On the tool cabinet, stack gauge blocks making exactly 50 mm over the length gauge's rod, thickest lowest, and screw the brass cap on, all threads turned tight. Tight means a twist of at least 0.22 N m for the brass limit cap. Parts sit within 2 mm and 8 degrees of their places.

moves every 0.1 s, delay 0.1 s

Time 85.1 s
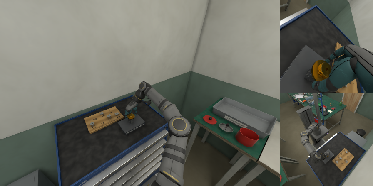C532 R486628385500600499410499457030t512509605i513568606m505536562e543594331

R499499500t500502500i500497500
R499498499t501509499i501490499m500500499
Rt501514499i501486499m500500497
Rt501514498i501487498
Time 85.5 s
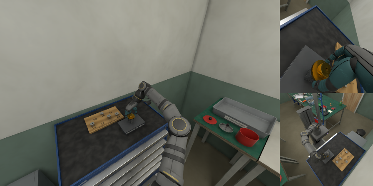C532 R486628385500600499410499457029t513510604i513566605m505537562e543594331

R499499500500506500500t501516498i501486498m500500497
R499499500500515500500m500500497
R499499500500529500500
R499499500500543500500m500500497
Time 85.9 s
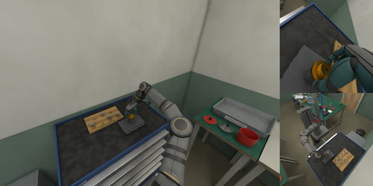C532 R486628385500600499406500465028t513510604i513565605m505537558e545593330

R499499500500554500500
R500499500501560500500
R500499500501562500500m500500498
R500499501500563501500
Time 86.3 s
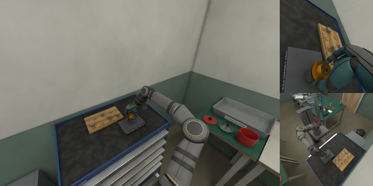C532 R486628385501600500402501520028t512510604i513565605m505537555e554586319

R500499501500563501500
R500500501500563501500m500501498
R500501500500563500500
R500501500500563500500
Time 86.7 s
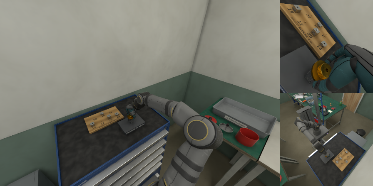C532 R486628385500600499436501576029t512510604i513565605m505537553e548567305

R500500500501564500500
R500498501501564500500
R502497501502564499500t505515499
R505496502502565499500e482505519
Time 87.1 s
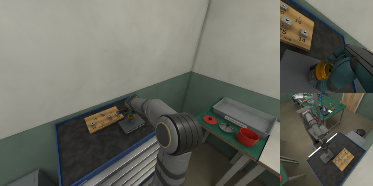C532 R485629385499600498496502600027t511512604i515566606m505538552e525554295

R507497502502565498500t503511499e494513536
R506498501502565498500t501512498i499484497e498522549
R504497500501559498500t497512498e496525550
R504497499501550498500e494525543
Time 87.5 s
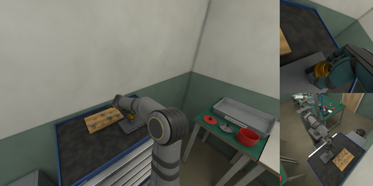C532 R486629385498600500560501580026t518514605i514567605m505538552e521557302

R503498498500535498500e494519531
R503498497500521498500
Rt495513498
hold
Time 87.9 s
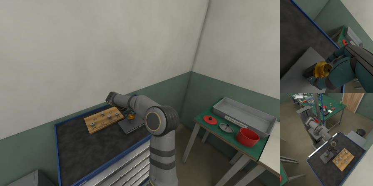C532 R486628385499600501585500553026t518513605i513566605m505538552e519563313

hold
Rt494514497
R501499499500500500500
hold
Rt493514498i501485498
hold
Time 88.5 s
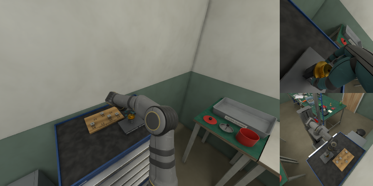C532 R486629386499600502586500551027t516512605i513566605m505538552e519564314

hold
R502498497499498499500t497508499i501492499
R502498497499494499500t501501500i500499500
R502498497499486499500t501500500i499501500
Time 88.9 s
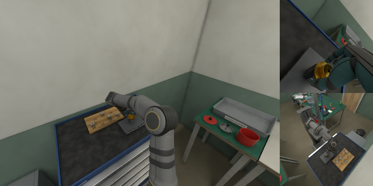C532 R486628386499600502586500551027t515512605i514566606m505538552e519564314

R501498498499477499500t500499500i499502500
R501498499499462499500t499498500i500502500
R500499500499449499500t499498500i500502500
R500499500499439499500t497493500i500507500m500499503
